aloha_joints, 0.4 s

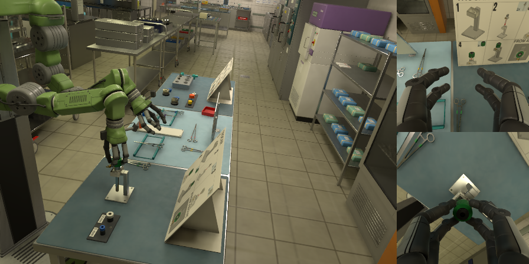R joints -24 27 54 23 47 -131 96, 592 23 162, 1 0 -100, 91 -42 1, 23, tips 19 -20 147, 18 19 147, -18 11 146, -18 -14 147. L joints 1 -12 57 81 22 -101 131, 627 251 230, 67 17 -73, 25 -97 -1, 52, tips 18 34 146, 18 -34 147, -18 -33 147, -18 34 147. Torso joints 790. Base. Camera 1236 -706 792, -36 82 -45, 89 45 10
[0.024, -0.207, 0.999, 1.421, 0.388, -1.766, 2.295, 0.41, 0.018, 0.034, 0.146, 0.018, -0.034, 0.147, -0.018, -0.033, 0.147, -0.018, 0.034, 0.147, -0.411, 0.471, 0.942, 0.405, 0.819, -2.279, 1.673, 0.18, 0.019, -0.020, 0.147, 0.018, 0.019, 0.147, -0.018, 0.011, 0.146, -0.018, -0.014, 0.147, 0.790, 0.000, 0.000, 0.000]

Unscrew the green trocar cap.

[0.025, -0.208, 0.999, 1.423, 0.388, -1.766, 2.295, 0.41, 0.018, 0.033, 0.146, 0.018, -0.034, 0.147, -0.018, -0.034, 0.147, -0.018, 0.034, 0.147, -0.412, 0.489, 0.838, 0.533, 0.872, -2.357, 0.809, 0.03, 0.019, -0.008, 0.141, 0.018, 0.001, 0.140, -0.018, -0.003, 0.140, -0.018, 0.001, 0.141, 0.790, 0.000, 0.000, 0.000]
